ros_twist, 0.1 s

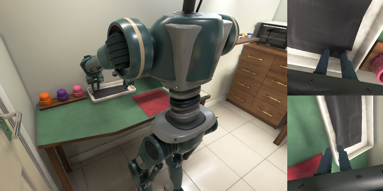R 467 29 834, 45 -2 -89, 89 -4 45, 16. L 632 188 771, 17 1 -99, 3 100 1, 26. Base. Camera -383 434 1374, 70 -46 -55, -54 -84 2

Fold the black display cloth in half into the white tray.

right_twist: {linear: {x: 0.000, y: 0.000, z: 0.000}, angular: {x: 0.00, y: 0.00, z: 0.00}}
right_gripper: {position: 0.016}
left_twist: {linear: {x: 0.005, y: -0.010, z: -0.025}, angular: {x: 0.00, y: 0.00, z: 0.00}}
left_gripper: {position: 0.026}
cmd_vel: {linear: {x: 0.000, y: 0.000}, angular: {z: 0.00}}
